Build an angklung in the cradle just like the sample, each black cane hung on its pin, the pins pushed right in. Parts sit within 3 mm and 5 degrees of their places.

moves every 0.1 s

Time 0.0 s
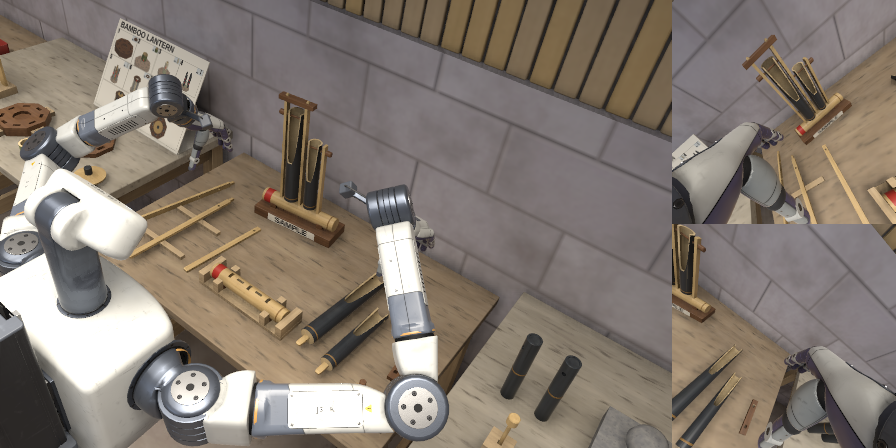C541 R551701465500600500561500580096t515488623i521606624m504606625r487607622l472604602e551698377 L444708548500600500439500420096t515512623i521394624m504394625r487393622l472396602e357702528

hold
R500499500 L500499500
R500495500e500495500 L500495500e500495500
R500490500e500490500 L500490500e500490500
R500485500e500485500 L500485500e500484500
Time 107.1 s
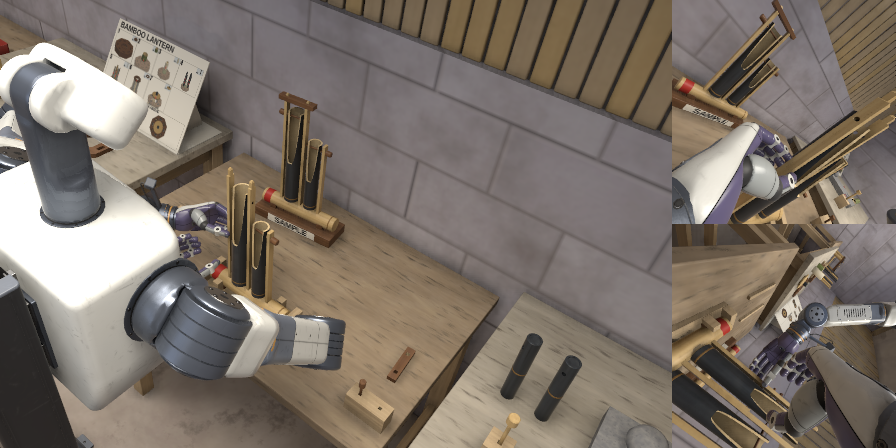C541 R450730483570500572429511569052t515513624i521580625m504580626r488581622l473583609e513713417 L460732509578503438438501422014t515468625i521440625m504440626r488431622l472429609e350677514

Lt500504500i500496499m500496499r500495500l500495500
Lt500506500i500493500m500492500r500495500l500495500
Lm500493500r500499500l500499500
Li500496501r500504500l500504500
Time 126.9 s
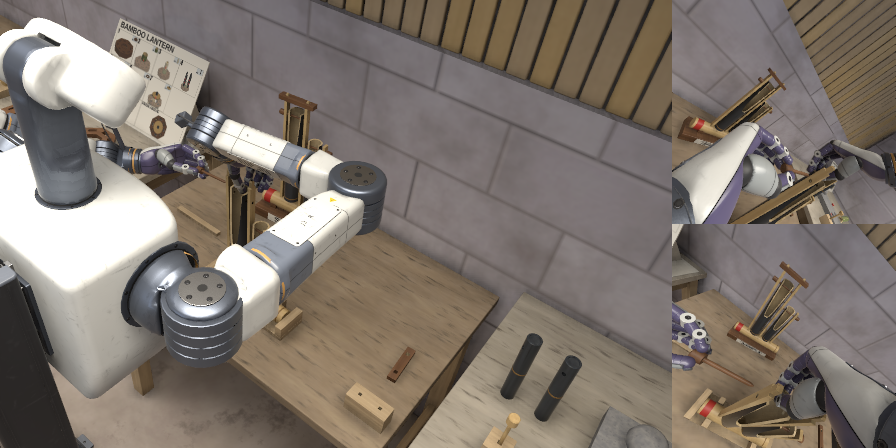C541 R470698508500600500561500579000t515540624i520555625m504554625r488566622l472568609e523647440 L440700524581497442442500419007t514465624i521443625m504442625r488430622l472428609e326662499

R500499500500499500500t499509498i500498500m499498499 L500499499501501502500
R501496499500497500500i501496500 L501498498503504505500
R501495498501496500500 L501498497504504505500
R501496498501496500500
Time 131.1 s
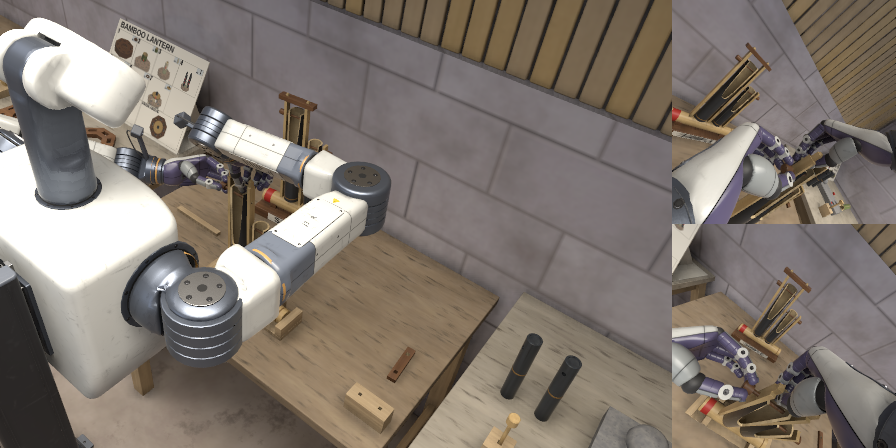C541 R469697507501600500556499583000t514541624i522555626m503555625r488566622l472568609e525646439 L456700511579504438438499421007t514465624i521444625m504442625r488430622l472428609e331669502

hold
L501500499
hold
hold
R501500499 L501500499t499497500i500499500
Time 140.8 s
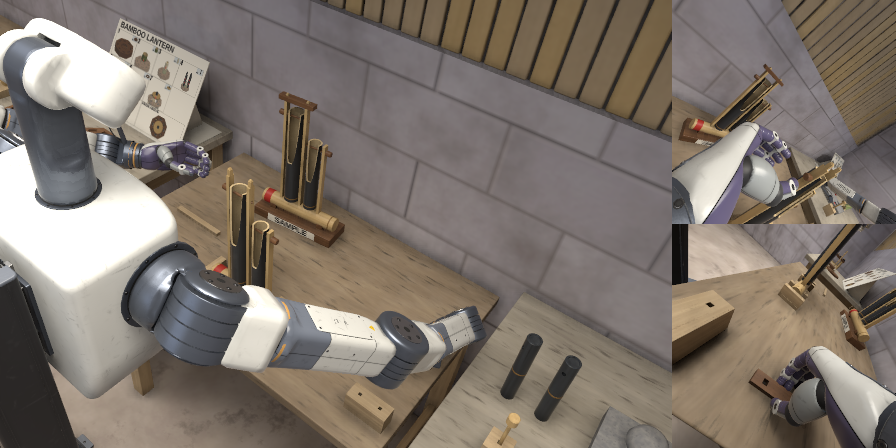C541 R567778457500600499416500554018t516529625i521562625m504562625r487572622l472574609e542689397 L441699523579504438438499421030t515476625i521431625m503431625r488431622l472428610e325660500

hold
R500492500
R500483500e513488484
R500472499
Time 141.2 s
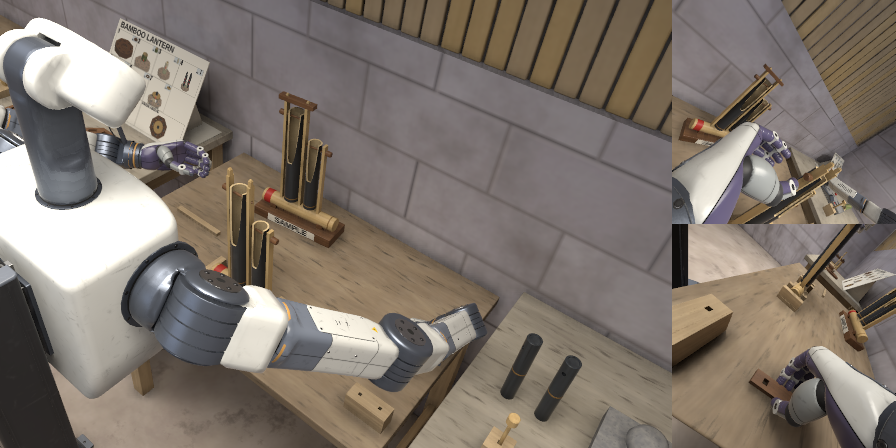C541 R567775457500600499416500554017t516530625i521562625m503562625r487572622l472574609e544688394 L441699523579504438438499421030t515476625i521431625m503431625r488431622l472428610e325660500

R500467499
R500470500
R500478500
R500488500
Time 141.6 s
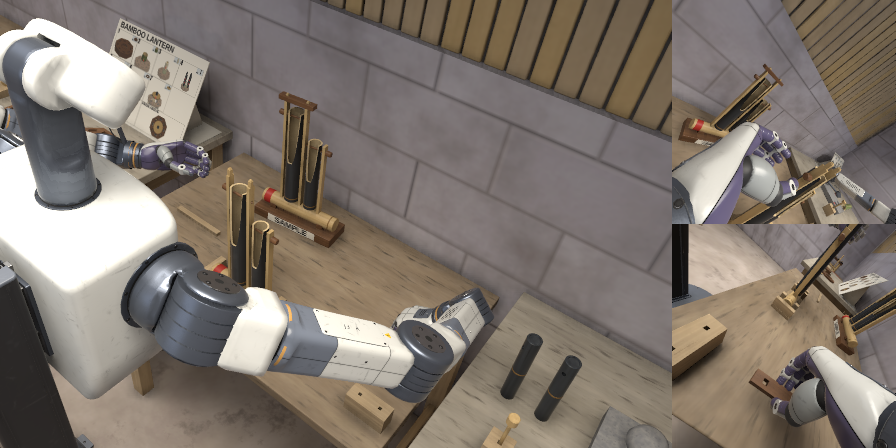C541 R567765457500600499416500554017t516530625i521562625m503562625r487572622l472574609e549682386 L441699523579504438438499421030t515476625i521431625m503431625r488431622l472428610e325660500

hold
R500500500
hold
hold
R492492503500503500500
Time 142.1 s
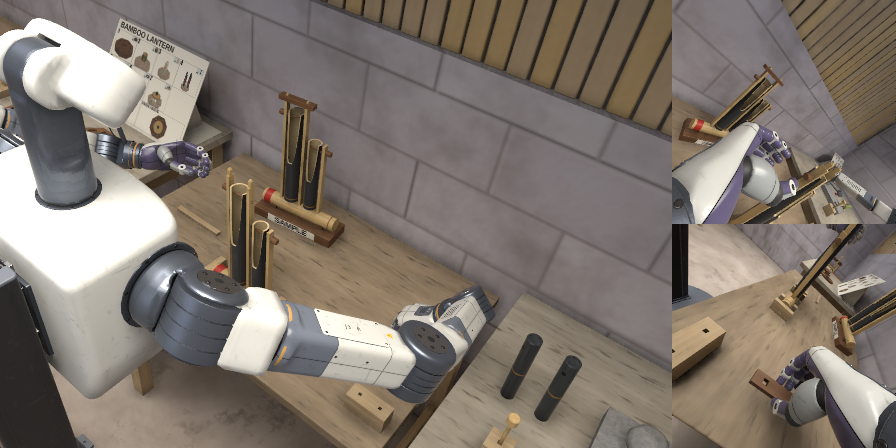C541 R567763457500600499416500554017t516530625i521562625m503562625r487572622l472574609e549681386 L441699523579504438438499421030t515476625i521431625m503431625r488431622l472428610e325660500

R483483507500507500500
R473472512500512500500e511483475
R465465514500516500500e512479474
R460459516501518500500e511478475
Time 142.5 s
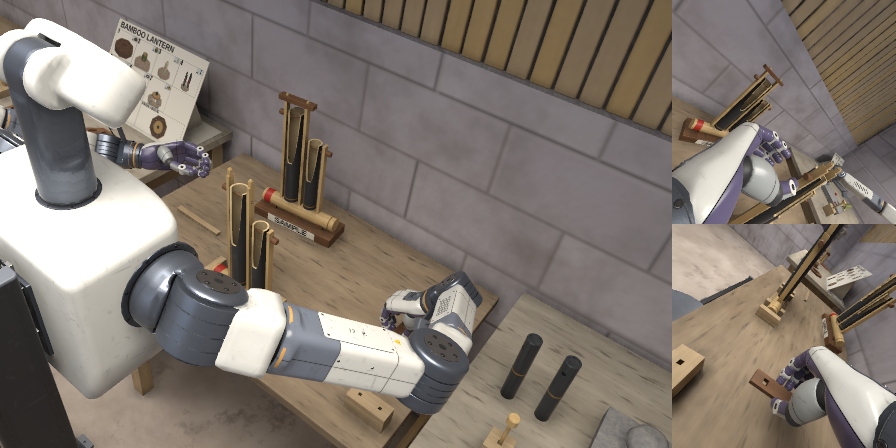C541 R558754461500600499425501566017t516530625i521562625m503562625r487572622l472574609e553676378 L441699523579504438438499421030t515476625i521431625m503431625r488431622l472428610e325660500

R458458517501518500500e509478481
R458457518501519501500
R458458517500519501500
R459458517500518501500
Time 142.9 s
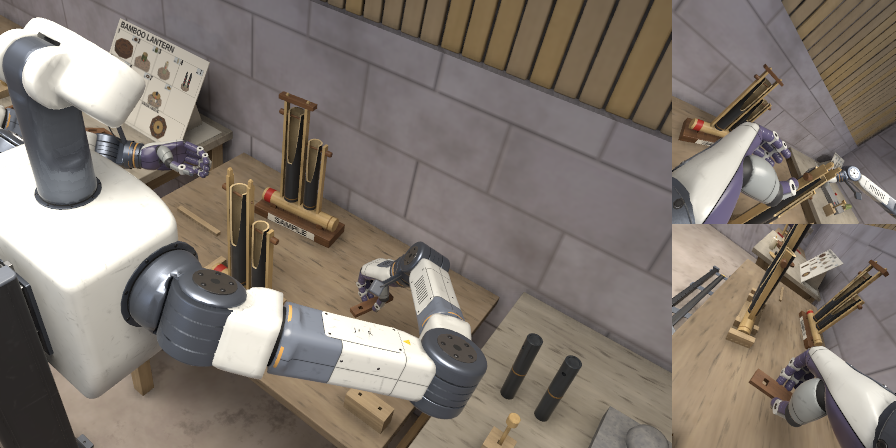C541 R542737468500600500443500583017t516530625i521562625m503562625r487572622l472574609e556667372 L441699523579504438438499421030t515476625i521431625m503431625r488431622l472428610e325660500

R459458517500518501500
R460458517500519501500
R461456517500519501500
R462454516500519501500e501481520
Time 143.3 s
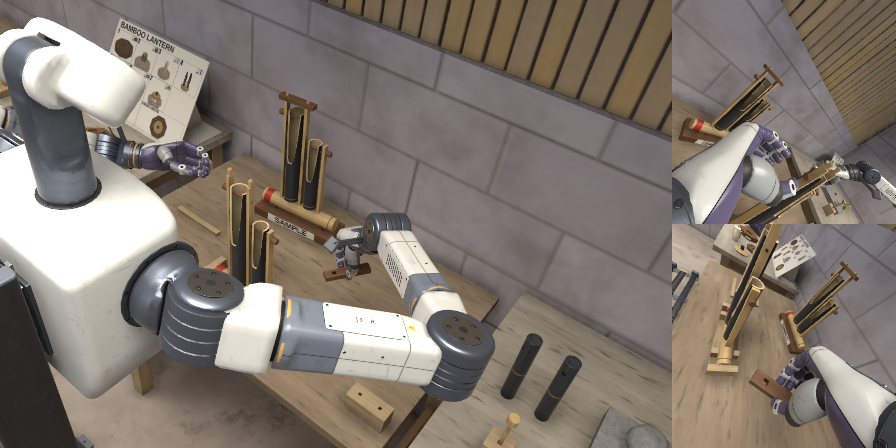C541 R526720476500600500465500594017t516530625i521562625m503562625r487572622l472574609e557660375 L441699523579504438438499421030t515476625i521431625m503431625r488431622l472428610e325660500

R463454516500518501500
R465453515500518500500
R466451515500519500500
R467450514500519500500
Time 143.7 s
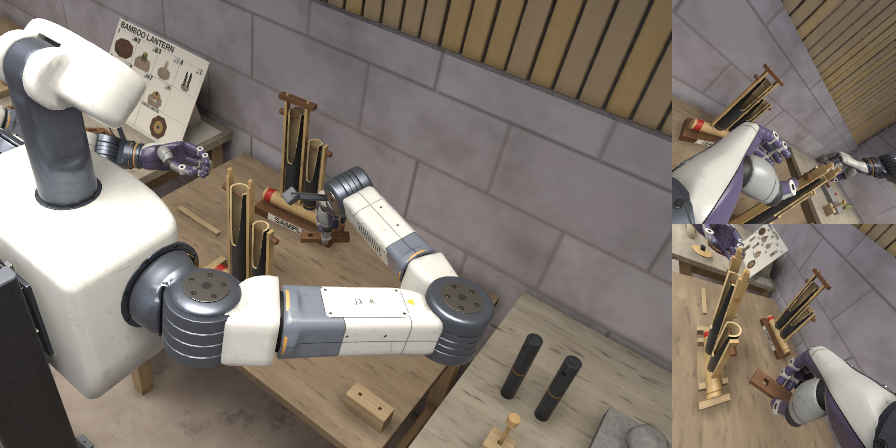C541 R514704482500600500486500599017t516530625i521562625m503562625r487572622l472574609e557653386 L441699523579504438438499421030t515476625i521431625m503431625r488431622l472428610e325660500

R468451514500519501500
R467454514500518501500e487473542 Le500500500
R465458515499518500500
R463466515499518500500
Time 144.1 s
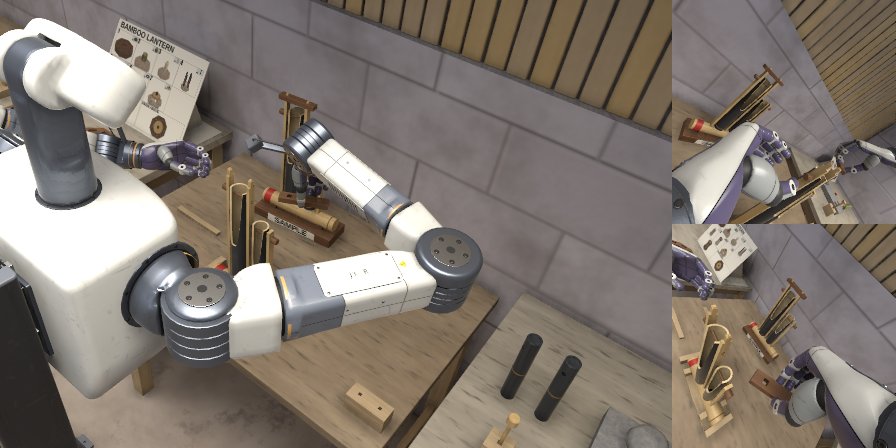C541 R500684488500600500515500599017t516530625i521562625m503562625r487572622l472574609e553644402 L441699523579504438438499421030t515476625i521431625m503431625r488431622l472428610e325660500

R462475516499518501500
R462484516499516501500
R462491517499515501500
R463497516499513501500
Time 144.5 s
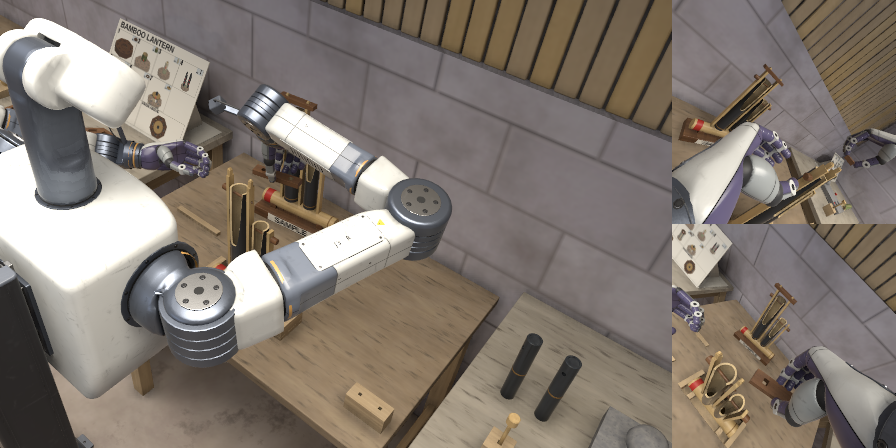C541 R485676495498600499537501593017t516530625i521562625m503562625r487572622l472574609e542637420 L441699523579504438438499421030t515476625i521431625m503431625r488431622l472428610e325660500

R466502515499512501500e468491534
R467505514499511501500e468494531
R469506513499511500500
R473506511500509500500
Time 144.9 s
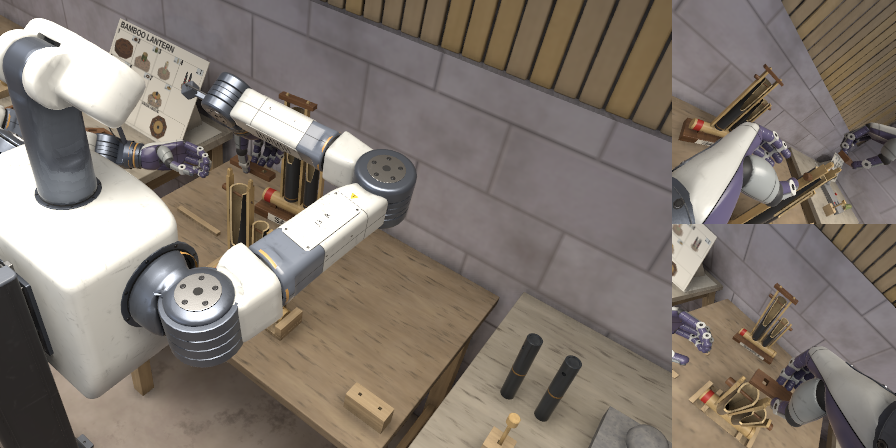C541 R474677501497600498549503587017t516530625i521562625m503562625r487572622l472574609e530635433 L441699523579504438438499421030t515476625i521431625m503431625r488431622l472428610e325660500

R479505509500507501500
R489503505500504501500
hold
hold
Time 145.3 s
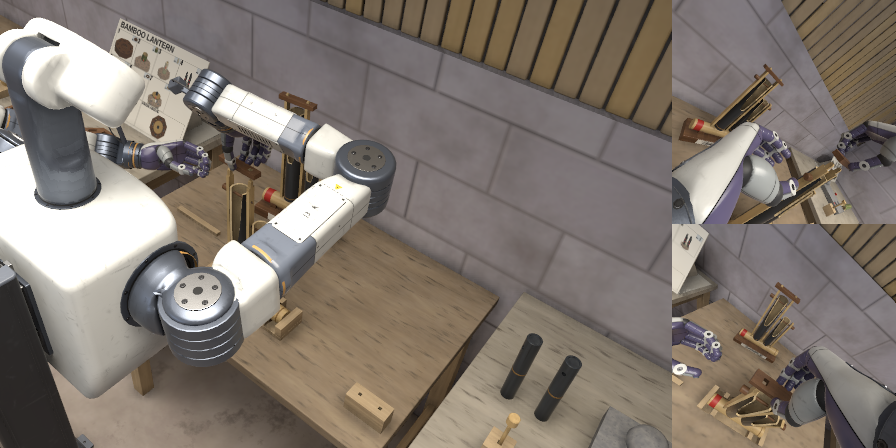C541 R467679504496600498557504582017t516530625i521562625m503562625r487572622l472574609e525636438 L441699523579503438438499421030t515476625i521431625m503431625r488431622l472428610e325660500

hold
hold
R499504499
R500508499501499500500
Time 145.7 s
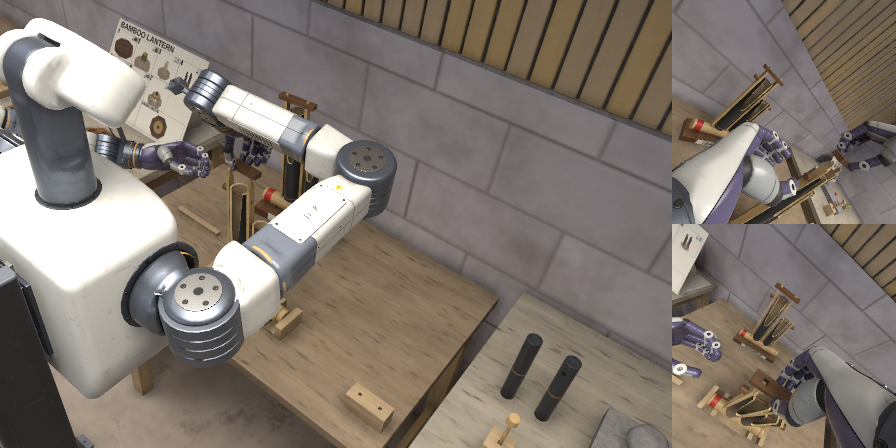C541 R467679504496600498556504582017t516530625i521562625m503562625r487572622l472574609e525636438 L441699523579504438438499421030t515476625i521431625m503431625r488431622l472428610e325660500

R500510499
R501508499
R500507499500500501500
R500507500
